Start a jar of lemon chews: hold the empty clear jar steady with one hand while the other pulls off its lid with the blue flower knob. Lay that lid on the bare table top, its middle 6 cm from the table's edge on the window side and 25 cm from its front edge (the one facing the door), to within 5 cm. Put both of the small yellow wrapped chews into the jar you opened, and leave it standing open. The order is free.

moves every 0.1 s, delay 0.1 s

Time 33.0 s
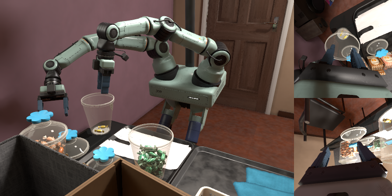C522 R405606461519564426597500525086e448544551 L455581474485598491541498409051e519529528

L545470525
L538478522
L530485516
L520490511
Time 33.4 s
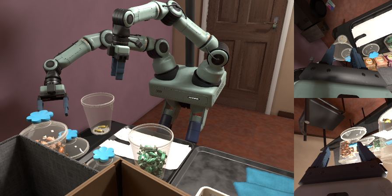C522 R405606461519564426597500525086e448544551 L469571482484598492541499409051e527513542

hold
hold
hold
hold
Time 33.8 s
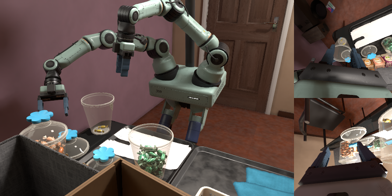C522 R405606461519564426597500525086e448544551 L472569484484598492541499409051e530509546

hold
hold
hold
hold
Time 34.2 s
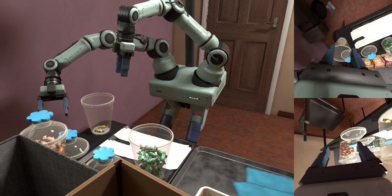C522 R405606461519564426597500525086e448544551 L473569484485598492541499409051e530509546

hold
hold
hold
hold
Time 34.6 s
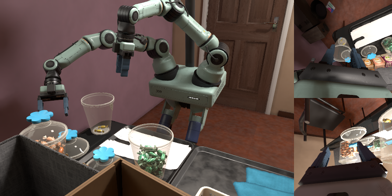C522 R405606461519564426597500525086e448544551 L472569484485598492541499409051e530509546

done
